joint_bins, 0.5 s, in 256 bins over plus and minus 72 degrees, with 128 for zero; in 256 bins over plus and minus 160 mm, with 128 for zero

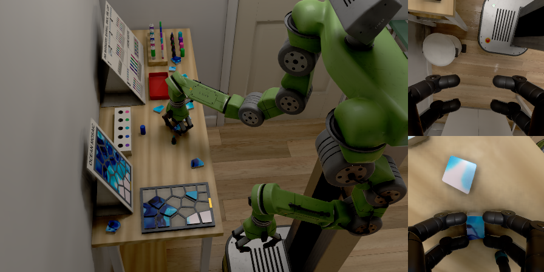R joints 31 -5 36 64 140 118 -22, 435 -408 6, 0 0 -100, -66 75 0, 18, tips 18 -18 130, 18 16 130, -18 17 130, -18 -18 130. L joints -2 -50 36 131 111 158 119, 235 192 126, 0 0 -100, -99 -11 0, 40, tips 19 28 131, 18 -28 130, -18 -28 131, -18 28 130. Torso joints 767. Base. Camera 501 768 1302, -10 -65 -75, -99 10 4

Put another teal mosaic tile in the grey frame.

126 123 142 132 116 148 120 6 128 129 128 128 127 127 128 126 127 128 130 127 128 128 128 128 128 128 128 81 128 128 128 128 128 128 128 128 128 128 128 128 128 128 128 128
